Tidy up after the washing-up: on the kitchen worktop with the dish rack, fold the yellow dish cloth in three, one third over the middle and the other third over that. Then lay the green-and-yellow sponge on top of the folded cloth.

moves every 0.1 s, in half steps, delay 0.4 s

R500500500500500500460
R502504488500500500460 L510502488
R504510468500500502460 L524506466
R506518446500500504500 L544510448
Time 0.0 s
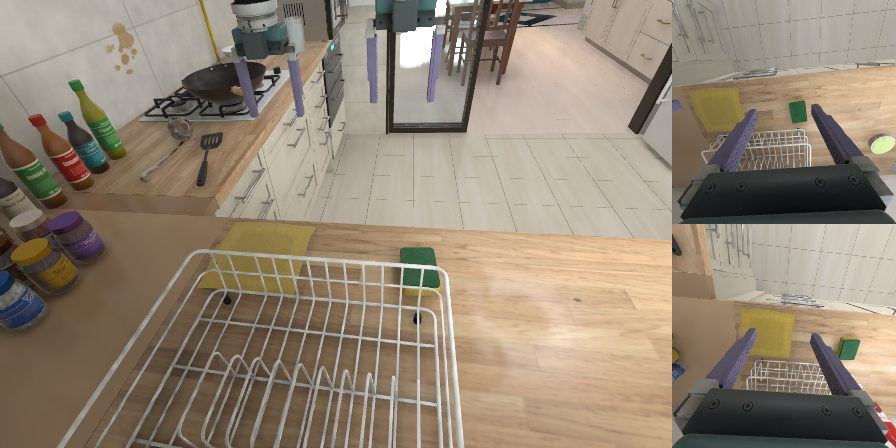C541 R465562400500600500599500483080e438506449 L521555386500600500599500483080e575498376

R508524430500500504460 L562512436
R512528418500502504461 L584510438
R512530412500502506500 L604506450
R510528418500500506500 L616504462
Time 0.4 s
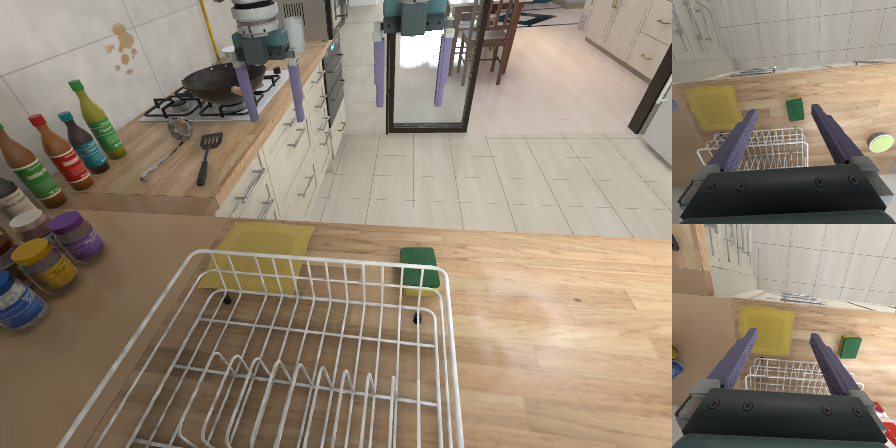C541 R465563397499600500599501483078e440508446 L523555383500600500599500483080e578498375

R508522428 L618502466
R506518442498500504500 L608502470
R506514458 L592500474
R504508474 L576500480e556482526
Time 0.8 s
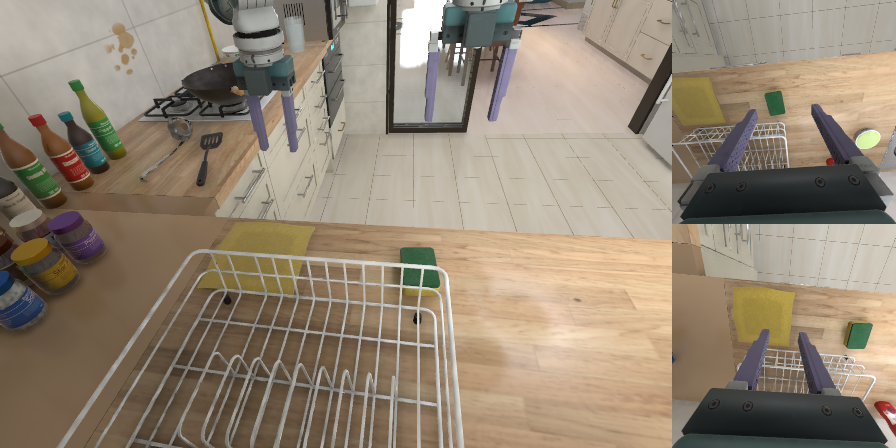C541 R467570378496600502598505482038e449516431 L544557369500600500599500483080e596497374

L560502484e540482520
R498502498 L538502490
hold
hold
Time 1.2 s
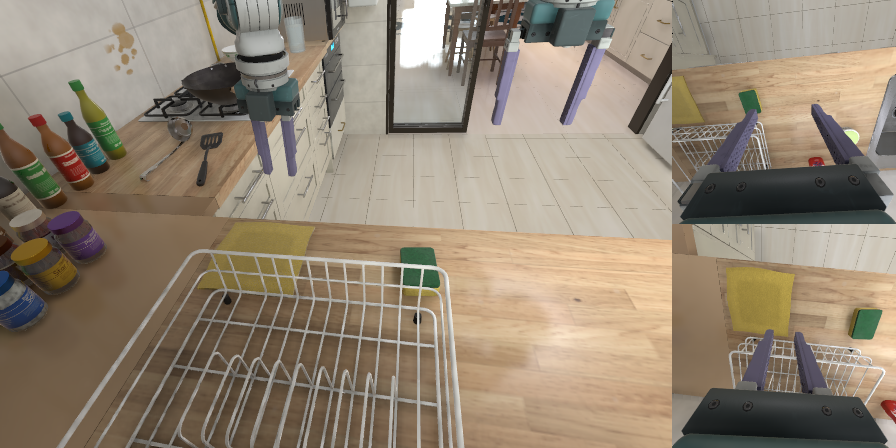C541 R468573367494600502598507482030e456517420 L565557363499600500599501483080e617494380

hold
L500500500
hold
R500506500e500506498 L500506500e500506500
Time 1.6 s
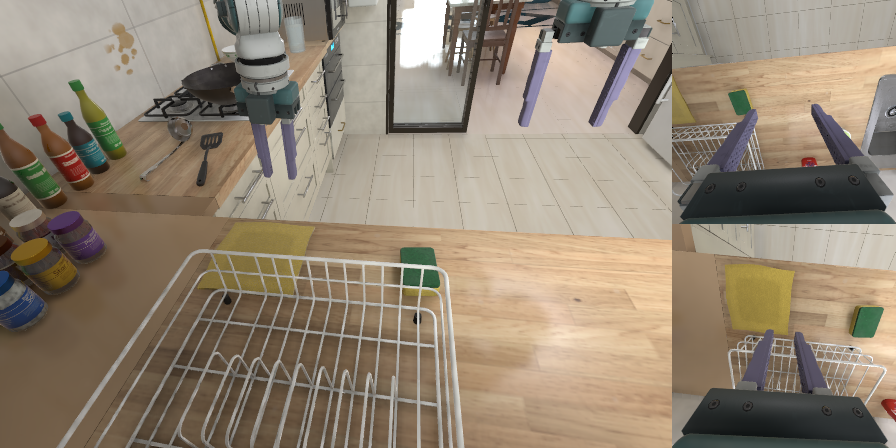C541 R468574366493600501598507482030e456517419 L572558361500600500599500483080e623492383

R500516500e500518498 L500516500e500516500
R500526500e500528498 L500528500e500528500
R500536500e502536500 L500536500e500538500
R500546500e502540500 L500546500e500542500
R500552500e502544500 L500552500e500544500
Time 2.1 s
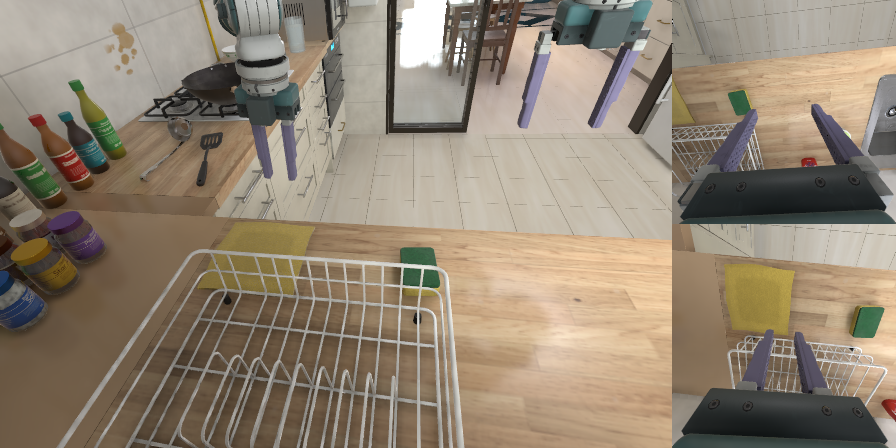C541 R468575366493600501598507482030e456517419 L572559361500600500599500483080e623492383

R500546500e502544500 L500546500e500544500
R502544500e502542500 L500544500e500544500
R502540500e500540498 L500538500e500540500
R500540500e500540498 L500540500e500540500
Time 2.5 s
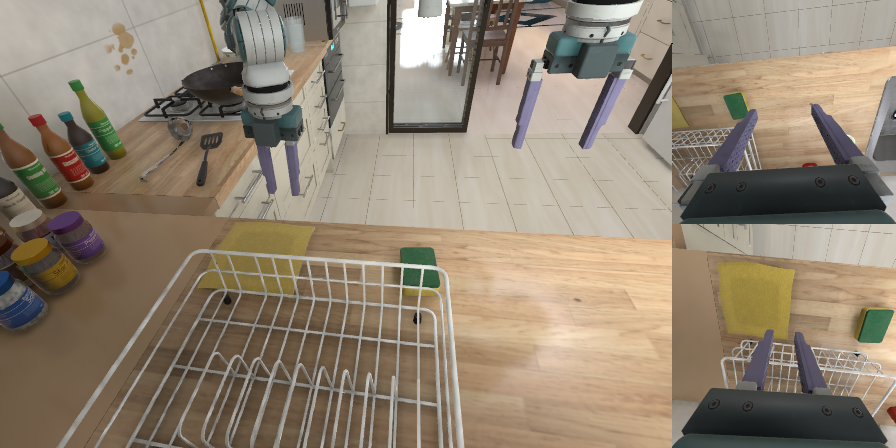C541 R468583366493600501598507482030e457525419 L572568361500600500599500483080e623500383

R498538500e500540500 L500540500e500540500
R500538500e500540500 L500540500e500540500
R500542500e500540498 L500540500e500540500
R500540500e500540498 L500538500e500540500
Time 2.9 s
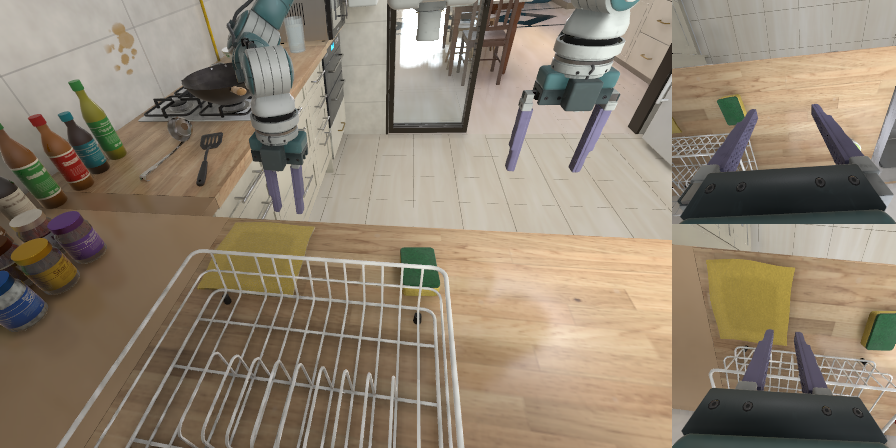C541 R468593366493600501598507482030e457534419 L572577361500600500599500483080e623509383

R500540500e500540500 L500540500e500540500
R500540500e500540500 L500540500e500540500
R500540500e500540500 L500540500e500540500
R500538500e500540500 L500540500e500540500
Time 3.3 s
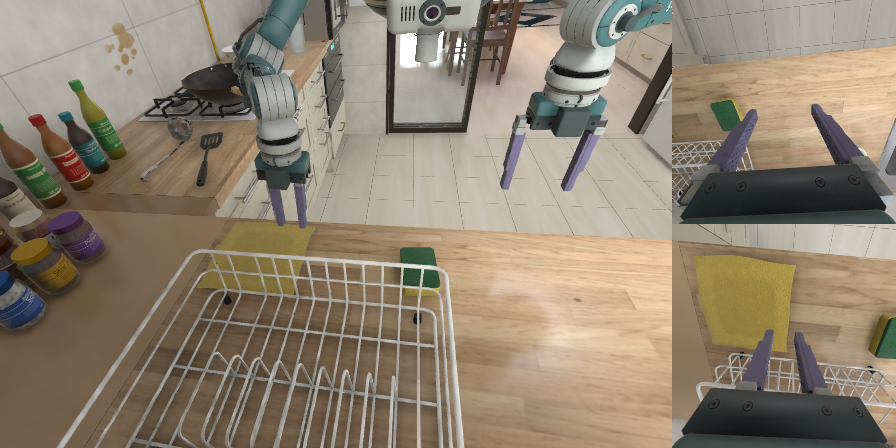C541 R468602366493600501598507482030e457543419 L572586361500600500599500483080e623518383

R500538500e500540500 L500540500e500540500
R500538500e500540498 L500538500e500540500
R500542500e500542498 L500540500e500540500
R500540500e500540498 L500538500e500540500
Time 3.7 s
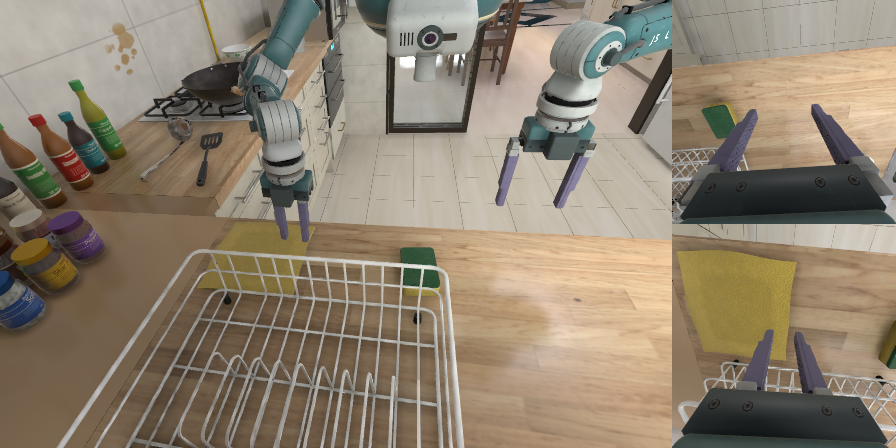C541 R468611366493600501598507482030e457552419 L572595361500600500599500483080e623527383

R500534500e498538498 L500534500e502538500
R500524500e498534498 L500526500e502532500
R500512500e498520498 L500514500
hold
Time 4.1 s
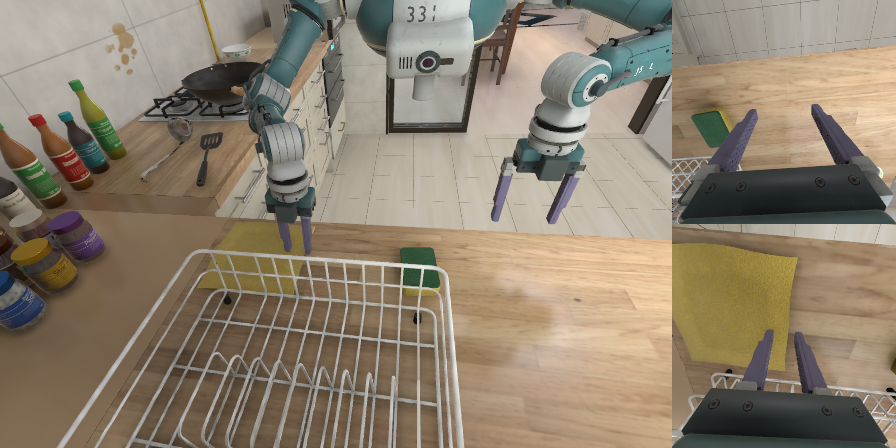C541 R468620366493600501598507482030e457560419 L572604361500600500599500483080e623536383

L500500500
hold
hold
hold
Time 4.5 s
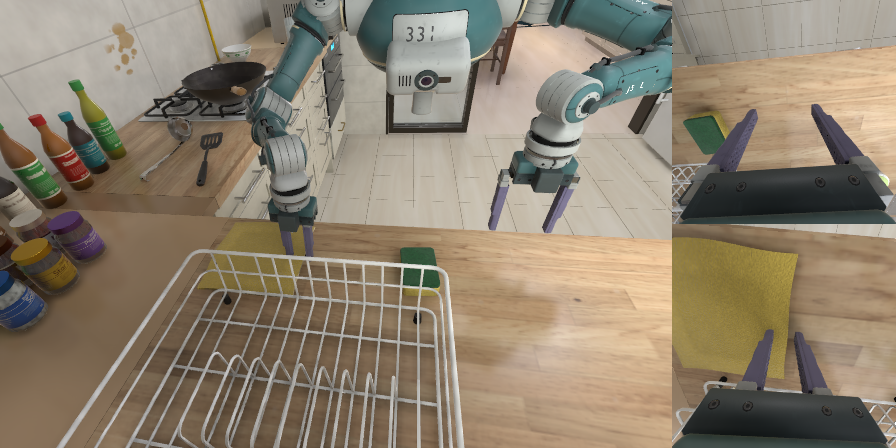C541 R468624366494600501598507482030e456567419 L572608361500600500599500483080e623542383

R500504500
R498508500502498502500
R498510502
R500510500
R500512500
R502512500
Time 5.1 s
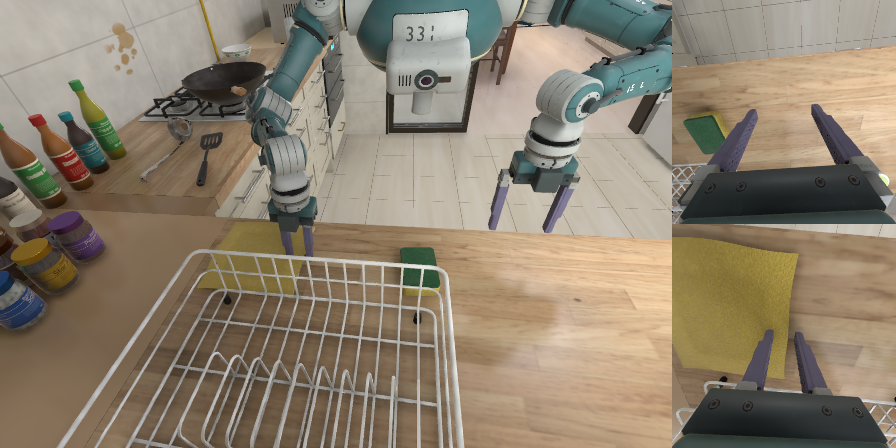C541 R468624366493600501598507482030e456567419 L572608361500600500599500483080e623542383

R500500500
hold
hold
hold
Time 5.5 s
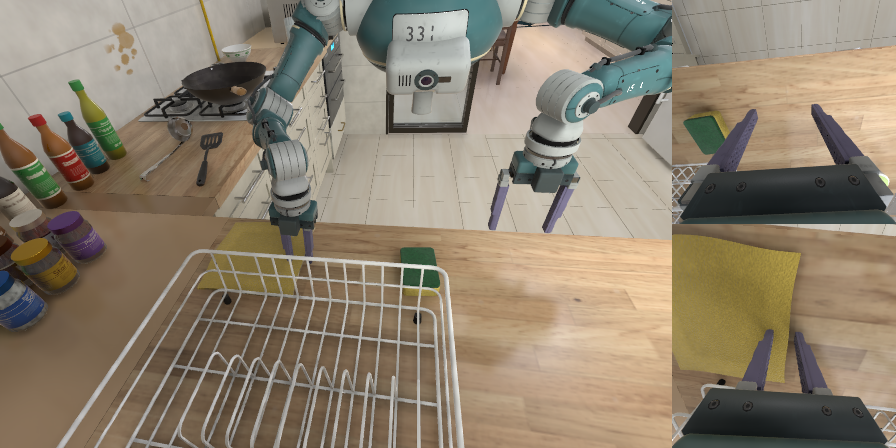C541 R468626366493600502598508483030e457568418 L572608361500600500599500483080e623542383

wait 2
R502506500
R502510500500500500488
R502508500500500502500
R502508500500500506479
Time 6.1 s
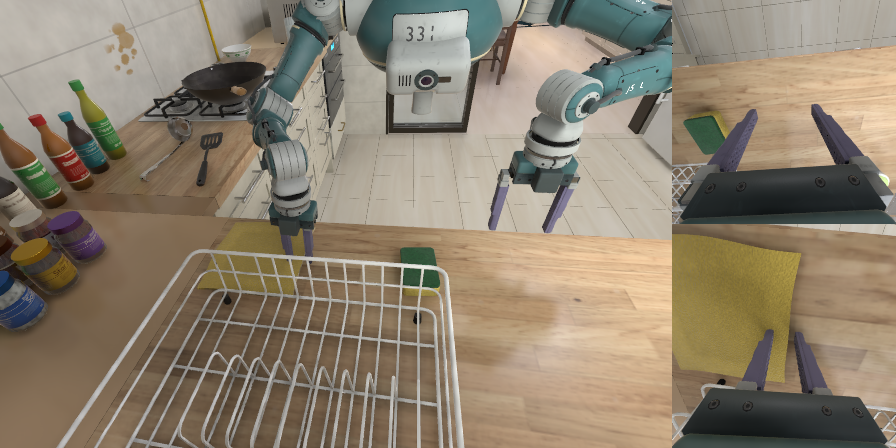C541 R468626366492600502598508483030e457567418 L572608361500600500599500483080e623542383

R502510500500500506500
R500510500500500506471
hold
R496510504502500502500
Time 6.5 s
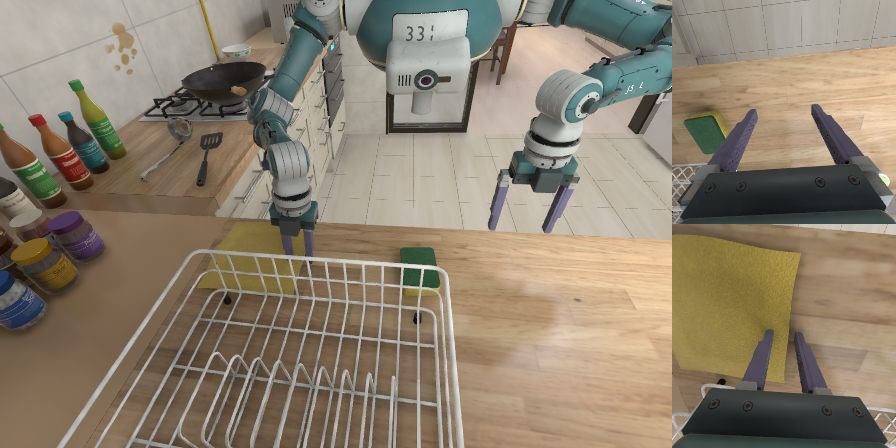C541 R468626366491600502598509483031e457568418 L572608361500600500599500483080e623542383

hold
R496510506
R494504506
R490496506
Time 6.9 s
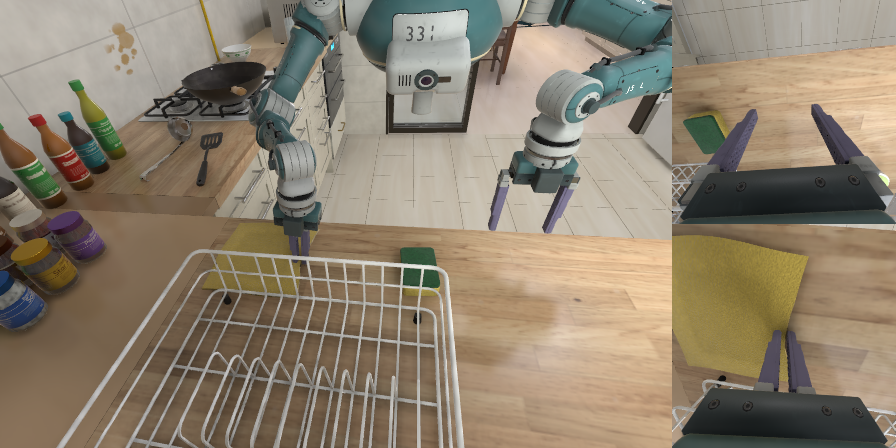C541 R468625365488599502598512483007e458568417 L572608361500600500599500483080e623542383

R486484506500500498500
R486476506
R488476504500500498500
R490478502
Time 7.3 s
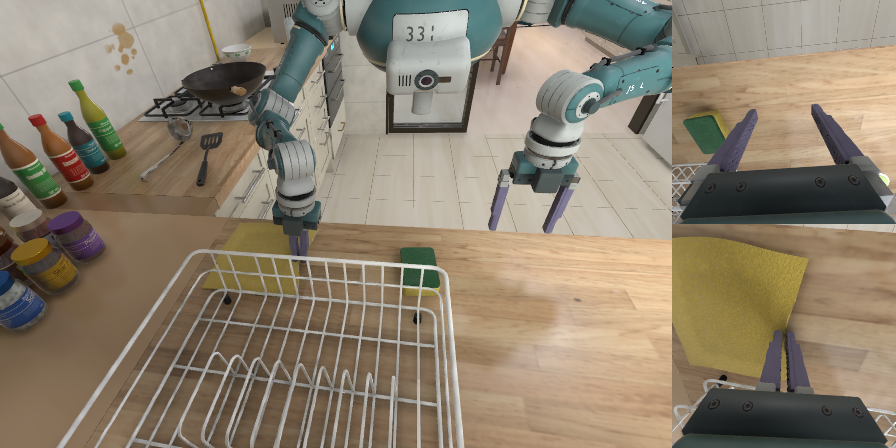C541 R468625366488599503598513484005e458567417 L572608361500600500599500483080e623542383

R494484502500500498500
R498494500
hold
hold
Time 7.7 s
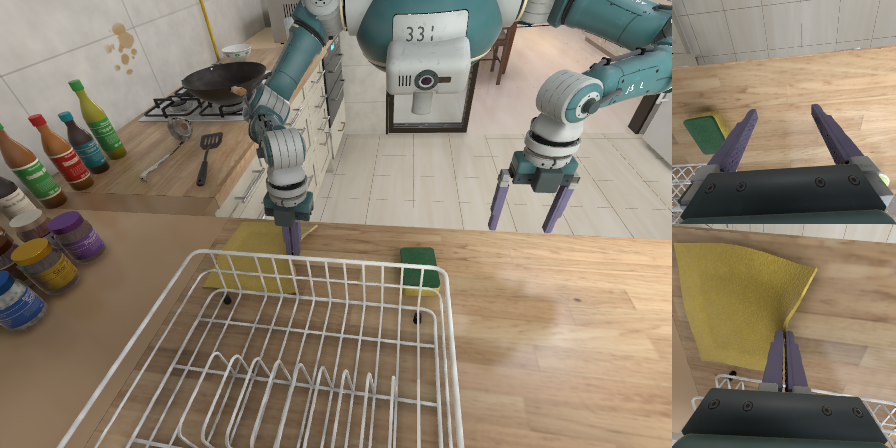C541 R465620367489599502598511484003e455566418 L572608361500600500599500483080e623542383

R492494502498500494500
R486484502496502486500
R476478504496502480500
R472478504496500476500
R470486504496500474500
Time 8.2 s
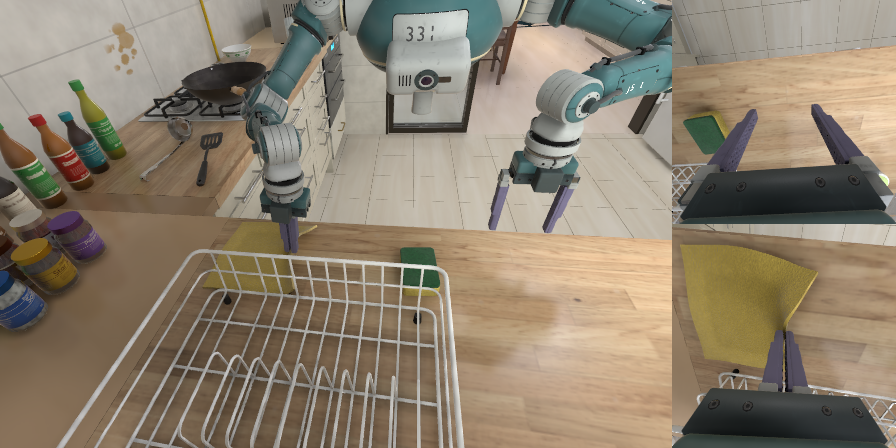C541 R465618367490599502598511484003e455565418 L572608361500600500599500483080e623542383

R468494506496500474500
R468498506496500472500
R466502506496500472500
R466510504494502474500
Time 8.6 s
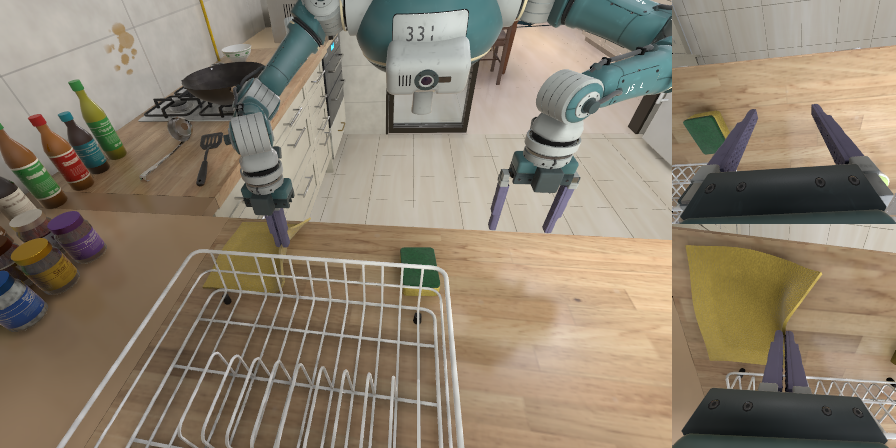C541 R460614368503600499598497483003e450563422 L572608361500600500599500483080e623542383

R470516504494502476500
R474522504496500480500
R480524502498500484500
R486522502498500488500
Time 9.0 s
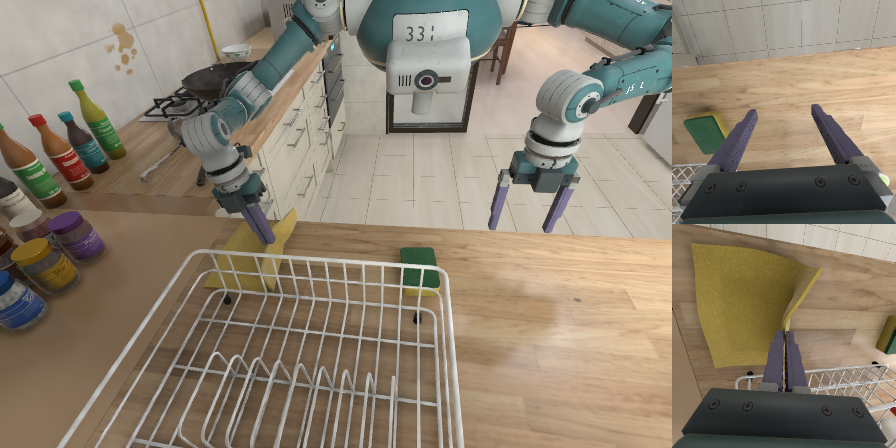C541 R453614369524597496596476483003e446561426 L572608361500600500599500483080e623542383

R490518502498500490523
hold
R498502500
hold
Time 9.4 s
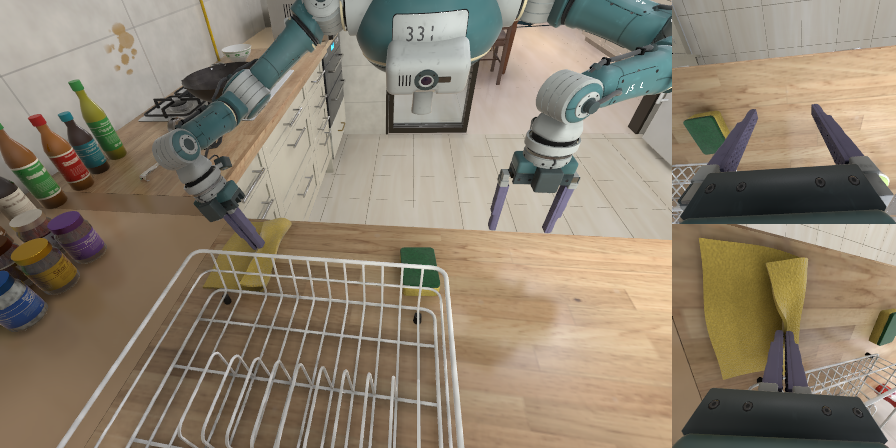C541 R447618370539592493590460484003e445560425 L572608361500600500599500483080e623542383

hold
hold
R498500500500500500504
R490498502502500504500
